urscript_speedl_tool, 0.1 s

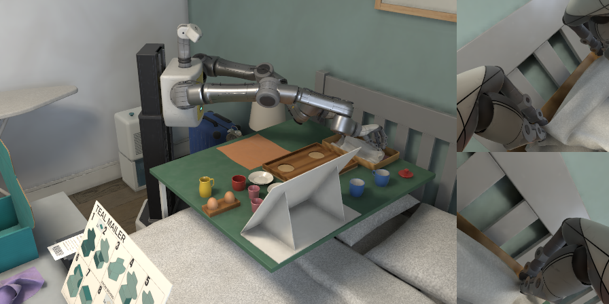R 661 910 1763, 55 83 -9, 79 -48 38, 0, tips 17 41 135, 25 53 135, 6 52 136, -11 51 132. L 548 909 1913, 39 92 6, -91 40 -13, 0, tips 17 -42 136, 27 -54 136, 6 -53 136, -11 -51 132. Base. Camera 978, -1 47 88, 100 1 0

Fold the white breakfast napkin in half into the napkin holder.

speedl(in_tool([0.009, 0.017, 0.037, 0.00, -0.09, -0.06]), a=5) # right
rq_move(255) # right
set_thumb([0.000, 0.000, 0.000]) # right
set_index([0.000, 0.000, 0.000]) # right
set_middle([0.000, 0.000, 0.000]) # right
set_ring([0.000, 0.000, 0.000]) # right
speedl(in_tool([-0.010, -0.014, 0.036, -0.02, 0.02, -0.05]), a=5) # left
rq_move(255) # left
set_thumb([0.000, 0.000, 0.000]) # left
set_index([0.000, 0.000, 0.000]) # left
set_middle([0.000, 0.000, 0.000]) # left
set_ring([0.000, 0.000, 0.000]) # left
set_base([0.000, 0.000, 0.00])
